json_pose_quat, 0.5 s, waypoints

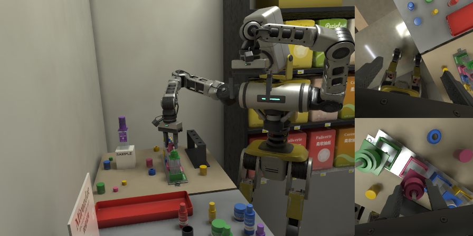R 278 -419 955, 0 0 -100, -6 -100 0, 42. L 404 -10 1237, 0 0 -100, 0 -100 0, 110. Base. Camera 1290 244 1395, -83 -51 -24, -51 86 -5
{"right": {"position": [0.278, -0.419, 0.955], "rotation": [0.002, -1.000, 0.031, 0.001], "gripper": 0.042}, "left": {"position": [0.404, -0.010, 1.237], "rotation": [0.000, 1.000, 0.000, 0.000], "gripper": 0.110}, "base": [0.000, 0.000, 0.000]}

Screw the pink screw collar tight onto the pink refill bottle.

{"right": {"position": [0.278, -0.419, 0.954], "rotation": [0.000, -0.928, 0.371, 0.001], "gripper": 0.026}}
